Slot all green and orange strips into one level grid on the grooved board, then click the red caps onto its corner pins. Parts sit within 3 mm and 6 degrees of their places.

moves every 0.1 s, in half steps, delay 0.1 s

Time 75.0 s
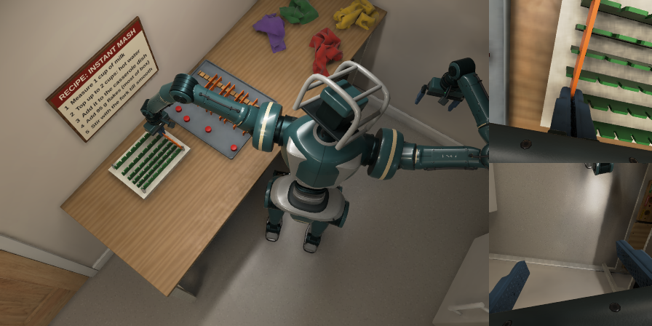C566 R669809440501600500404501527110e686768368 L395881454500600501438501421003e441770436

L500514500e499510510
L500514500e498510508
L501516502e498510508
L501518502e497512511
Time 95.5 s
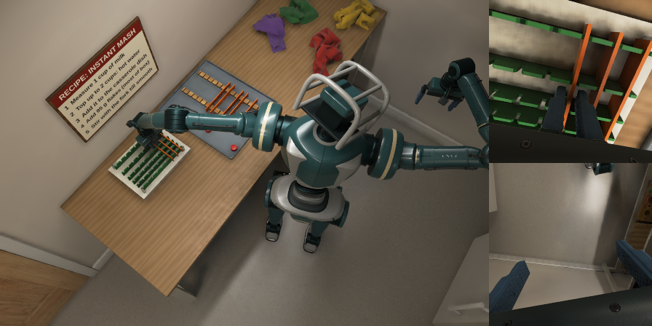C566 R669809441501600500404501527110e686768368 L386885442500600501561499579014e434781412

L543458544500526500500
L556478557500534500500
L560494559500536500500
L560500559501536497500
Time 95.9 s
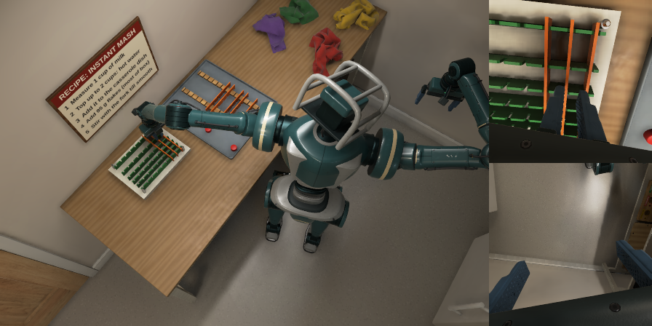C566 R669809440501600500404501527110e686768368 L394876449499600501574500567017e437773411

L560500559501536497500
L560502559500538500500
L560502559500536500500
L560500559500536500500e497508518
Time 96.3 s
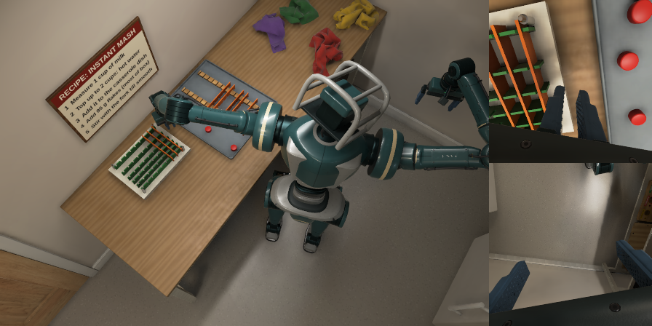C566 R669809440501600500404501527110e686768368 L407876462500600501590500544017e438771416

L560500559502536499500
L558500560502536499500
L559502557499536498500
L560502559499536498500
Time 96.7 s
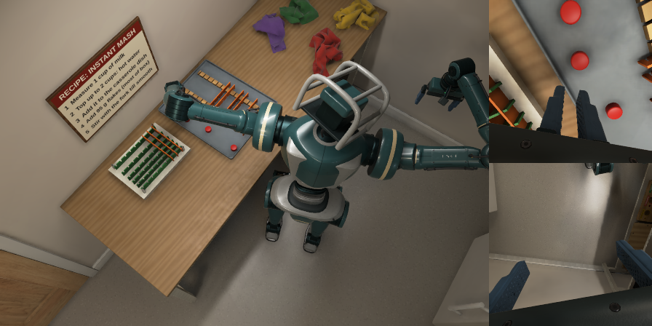C566 R669809440501600500404501527110e686768368 L420876475500600501598500519017e437772420

L560500559500536500500
L558500560500536500500
L560502559502536499500
L560502559502536499500
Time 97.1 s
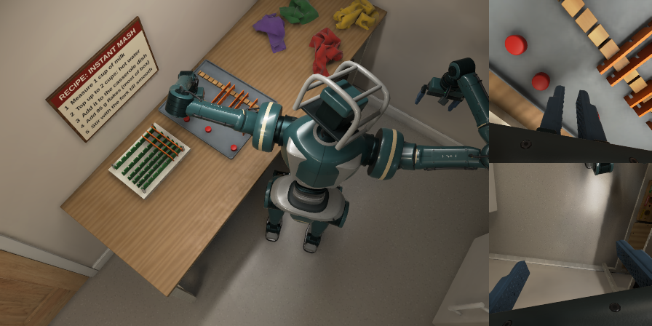C566 R669809440501600500404501527110e686768368 L433876488500600500600500491017e436777427

L560500559500536500500
L558500560500536500500
L558504560500536500500
L557508559500536500500
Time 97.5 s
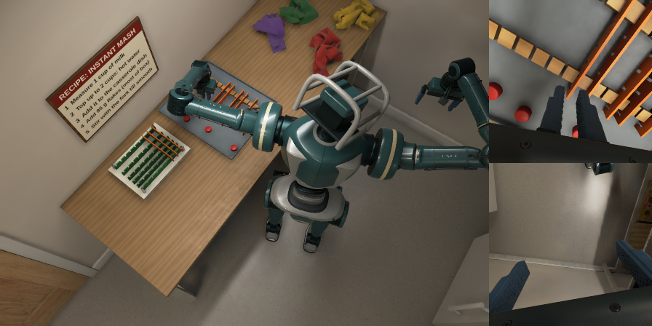C566 R669809440501600500404501527110e686768368 L446876501500600500593500465017e434787434

L557514554500534500500
L543524544502524499500
L529530527502516499500
L513522513500508500500
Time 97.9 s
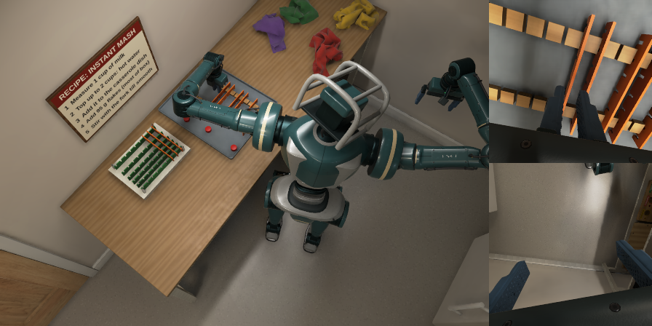C566 R669809441501600500404501527110e686768368 L458879512500600500583500444017e435804443

L505508504
hold
hold
hold
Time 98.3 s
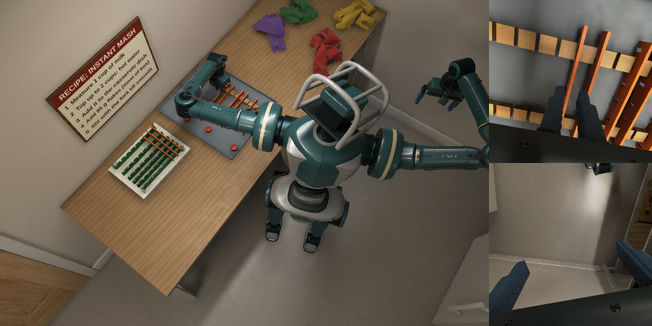C566 R669809440501600500404501527110e686768368 L459882514500600500580500441017e436808445

L500520500
L500540500
L500544500
L500536500
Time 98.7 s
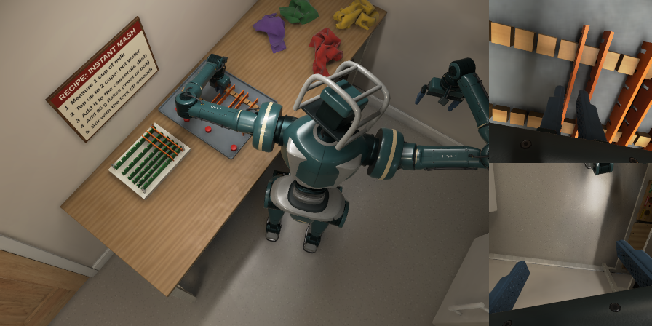C566 R669809440501600500404501527110e686768368 L459886514500600500581500441017e436809445

L500520500
L499508498501502502500
hold
L500500500500500500483
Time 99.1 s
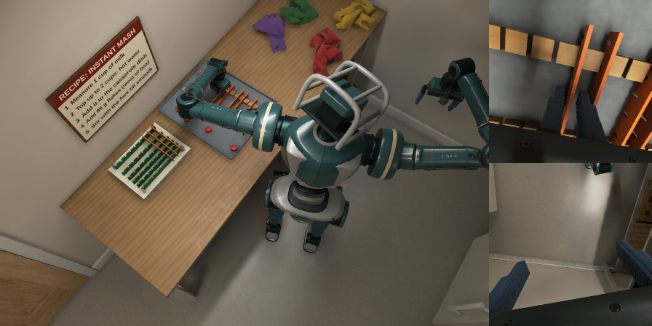C566 R669809440501600500404501527110e686768368 L459891514500600501580500440017e437812446

hold
hold
hold
L500494500
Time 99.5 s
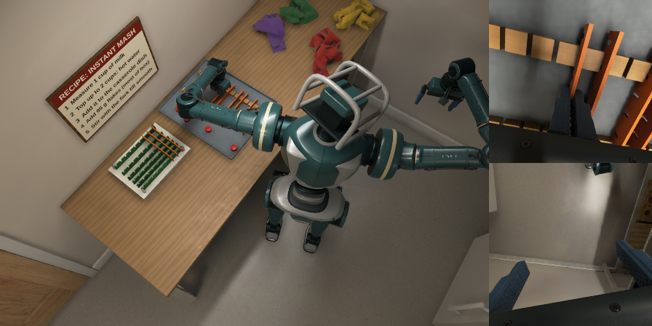C566 R669809440501600500404501527110e686768368 L459891514500600501580500440003e437812446

L500470500
L497444499
L487422487500492500500
L474414474500484500500
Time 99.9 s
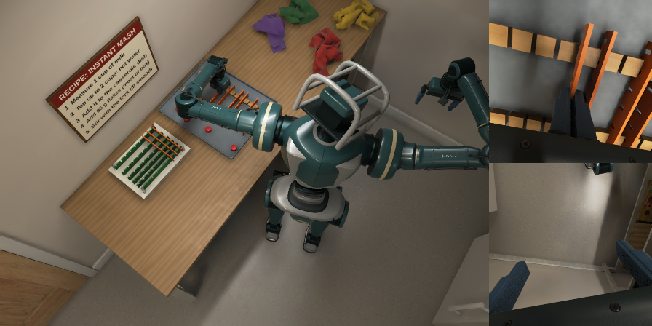C566 R669809441501600500404501527110e686768368 L459885514500600501580501440003e436808445

L455438455500474500500
L442470440499466498500e496410448
L433490433499462498500
L431496434500462500500
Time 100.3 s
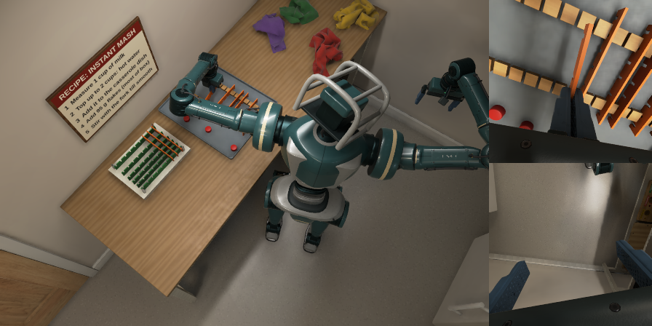C566 R669809440501600500404501527110e686768368 L450872504500600501590500456003e434790436

L433498433500462500500
L435498432500462500500
L433498433498462501500
L433500433498462501500
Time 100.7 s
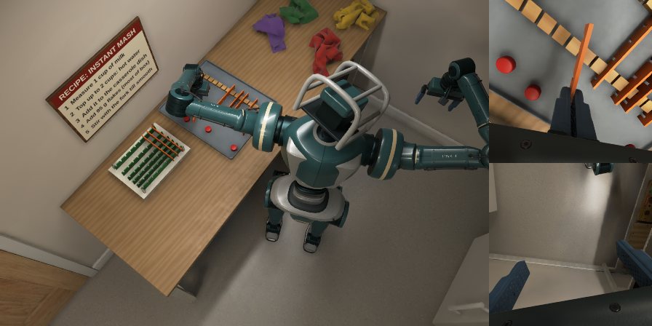C566 R669809440501600500404501527110e686768368 L436872490500600501599500483003e436777426

L433500433500462500500
L435498432500464500500
L435498432498464501500
L433498433498462501500e503494467
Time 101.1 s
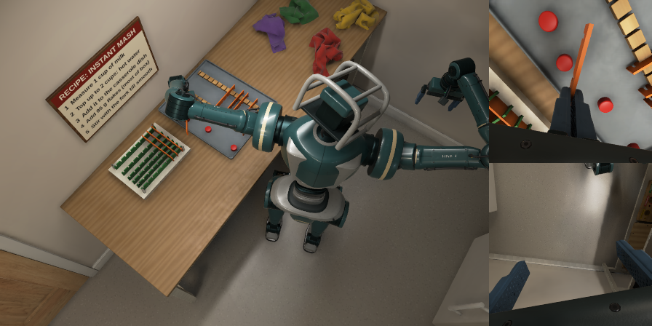C566 R669809440501600500404501527110e686768368 L421872476500600501599499512003e438770419

L433500433500462500500
L435500432500462500500
L435500432498462501500
L433498433498462501500
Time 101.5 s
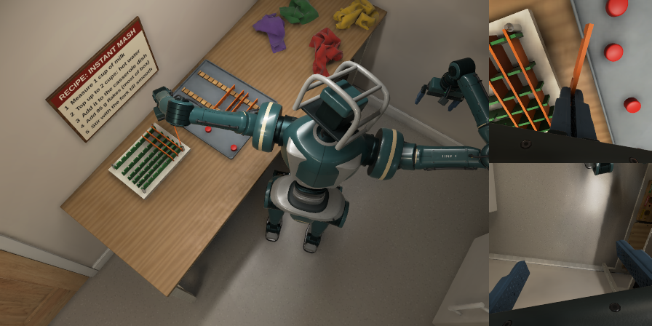C566 R669809440501600500404501527110e686768368 L407872461500600501592499539003e439770412

L433498433500464500500
L433500433500464500500
L436504434498462501500
L439508439498464501500
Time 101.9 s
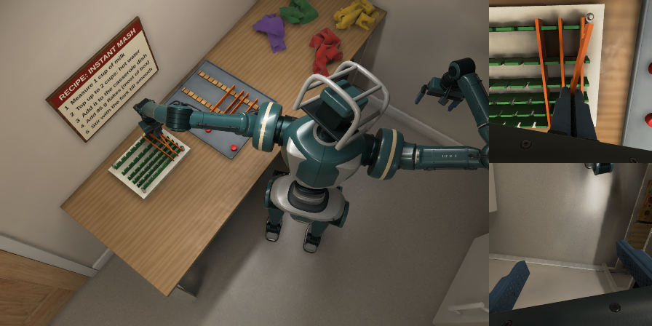C566 R669809440501600500404501527110e686768368 L392872447501600501577499563003e438772408

L453518454499474503500
L469528470501484502500
L485522483500492500500
hold
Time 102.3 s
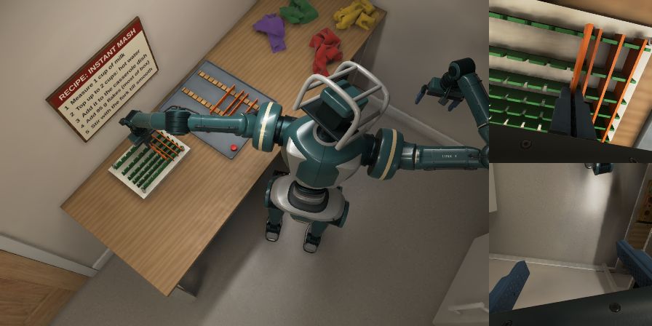C566 R669809440501600500404501527110e686768368 L382876436500600501563499578003e436777407

L500500500498500501500
hold
hold
L500510500
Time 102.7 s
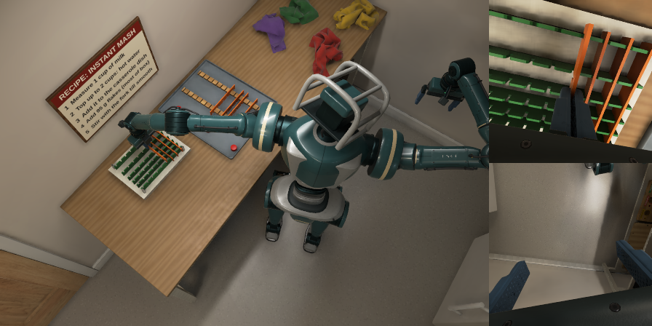C566 R669809440501600500404501527110e686768368 L381877436500600500562500579003e436778408

L502518499502500499500
L502520499
L500516500
L500518500
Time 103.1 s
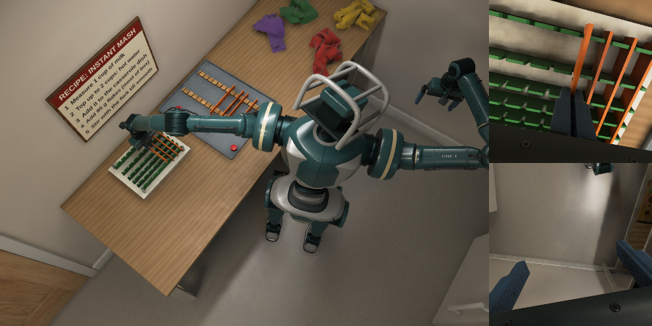C566 R669809440501600500404501527110e686768368 L381880435500600501562499579003e435780408

L500520500
L500520500e494516499
L500516500
L500518500
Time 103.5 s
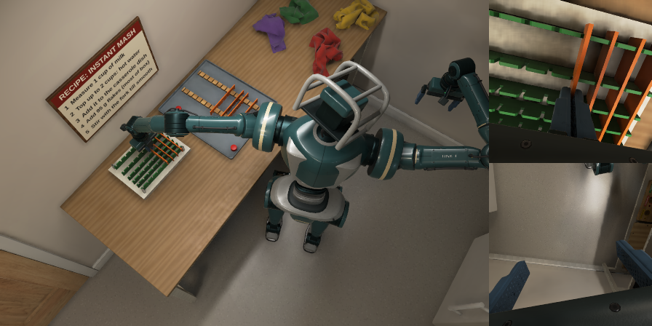C566 R669809440501600500404501527110e686768368 L381884436501600501562499579003e434783409

L500520500
hold
L500504500
hold
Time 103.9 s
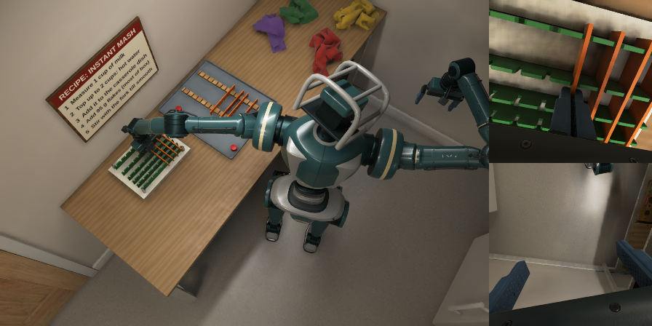C566 R669809441501600500404501527110e686768368 L381887435501600501562499579003e434785409

hold
L500500500500500500511
hold
hold
